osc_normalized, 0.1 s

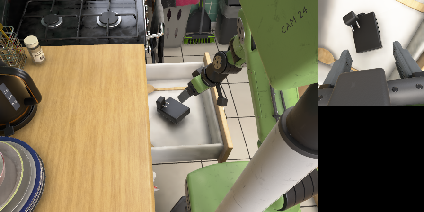R 418 123 154, 24 33 -91, 56 -82 -14, 78. Camera -172 302 906, 58 -7 -81, -8 -100 3

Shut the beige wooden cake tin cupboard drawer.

[0.006, -0.122, 0.016, 0.094, 0.085, -0.052, 0.10]
